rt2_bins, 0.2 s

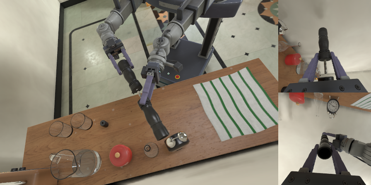R 717 37 295, 53 85 0, -85 53 0, 40. L 805 177 295, 97 25 0, 0 -1 100, 40. Camera 909 320 723, -27 -37 -89, -52 83 -20

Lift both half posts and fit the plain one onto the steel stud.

0 129 129 128 128 128 128 157 128 128 128 128 129 130 159
